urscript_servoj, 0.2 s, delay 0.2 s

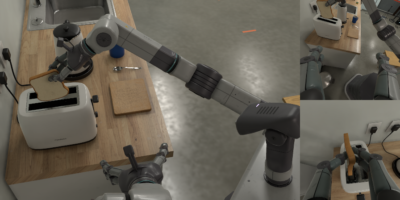R joints 111 1 -42 36 -117 71 -102, 832 63 318, 60 52 -61, 66 -75 0, 2, tips 0 -10 145, 12 9 146, -12 9 146. L joints 109 79 -38 122 -62 79 -68, 400 204 375, 58 -60 -54, -63 -76 17, 126, tips 0 75 145, 12 -74 147, -12 -74 147. Torso joints 161. Camera 131 547 1029, 38 -58 -72, -83 -55 0
servoj([1.9371, 0.0131, -0.7339, 0.6337, -2.0354, 1.2439, -1.7859]) # right
rq_move(250) # right
set_thumb([0.000, -0.010, 0.145]) # right
set_index([0.012, 0.009, 0.146]) # right
set_middle([-0.012, 0.009, 0.146]) # right
servoj([1.9103, 1.3842, -0.6549, 2.1311, -1.0759, 1.3821, -1.1817]) # left
rq_move(0) # left
set_thumb([0.000, 0.075, 0.145]) # left
set_index([0.012, -0.074, 0.147]) # left
set_middle([-0.012, -0.074, 0.147]) # left
set_torso([0.161])

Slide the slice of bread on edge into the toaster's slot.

servoj([1.9250, 0.0132, -0.7331, 0.6355, -2.0348, 1.2249, -1.7894]) # right
rq_move(253) # right
set_thumb([0.000, -0.010, 0.144]) # right
